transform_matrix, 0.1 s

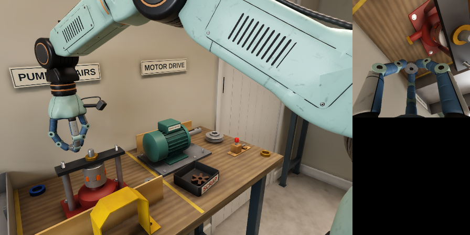R 575 264 137, 0 1 -100, -54 84 1, 23, tips 0 -19 146, 17 9 146, -17 10 146. Base. Camera -28 329 390, 77 -55 -31, -58 -81 -2
matrix: -0.840 -0.542 0.002 0.575 -0.542 0.840 0.012 0.264 -0.008 0.009 -1.000 0.137; gripper: 0.023; thumb: 0.000 -0.019 0.146; index: 0.017 0.009 0.146; middle: -0.017 0.010 0.146
base: 0.000 0.000 0.000

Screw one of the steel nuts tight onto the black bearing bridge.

matrix: -0.553 -0.833 -0.002 0.542 -0.833 0.553 0.012 0.277 -0.008 0.008 -1.000 0.164; gripper: 0.008; thumb: 0.000 -0.004 0.138; index: -0.004 -0.002 0.134; middle: 0.003 -0.002 0.134
